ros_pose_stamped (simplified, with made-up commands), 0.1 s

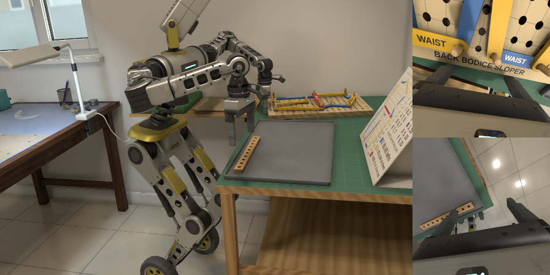R 488 -310 164, 0 0 -100, 0 -100 0, 110. L 238 423 18, -2 -1 -100, 43 -90 0, 110. Base. Camera 1001 -1281 564, -52 78 -34, 85 52 -9
right_pose: {position: {x: 0.4885, y: -0.3104, z: 0.1636}, orientation: {x: -1.000, y: 0.000, z: -0.001, w: 0.001}}
right_gripper: {position: 0.1100}
left_pose: {position: {x: 0.2382, y: 0.4234, z: 0.0184}, orientation: {x: 0.976, y: 0.219, z: -0.012, w: 0.000}}
left_gripper: {position: 0.1096}
base: {forward: 0.0000, left: 0.0000, turn_left: 0.000}

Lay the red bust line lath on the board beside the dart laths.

right_pose: {position: {x: 0.4897, y: -0.3098, z: 0.1629}, orientation: {x: -1.000, y: 0.000, z: 0.000, w: 0.000}}
left_pose: {position: {x: 0.2655, y: 0.4315, z: 0.0194}, orientation: {x: 0.976, y: 0.217, z: 0.000, w: 0.000}}
base: {forward: 0.0001, left: 0.0000, turn_left: 0.000}
